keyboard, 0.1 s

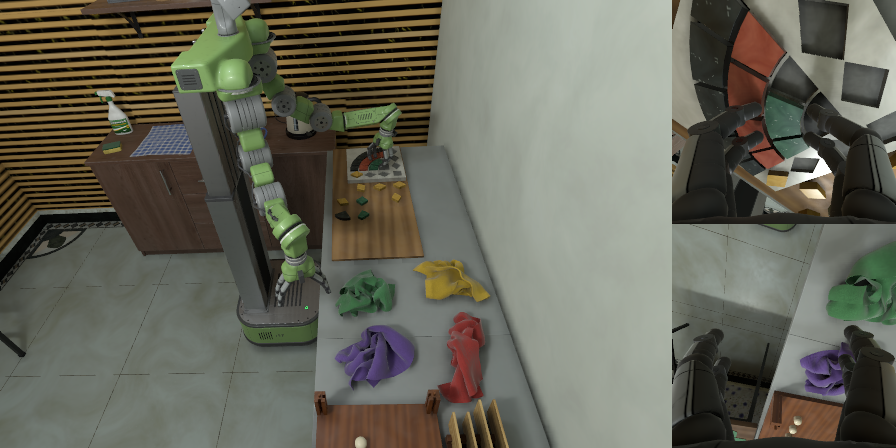R -158 950 740, 0 100 0, 96 0 28, 126, tips 18 -74 147, 18 74 147, -18 74 147, -18 -74 147. L 138 1075 1613, -20 98 5, 68 18 -71, 49, tips 18 32 146, 18 -32 147, -18 -32 146, -18 32 147. Base. Camera 1129, -4 68 74, 100 6 0

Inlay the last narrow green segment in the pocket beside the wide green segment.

L> r5 s1
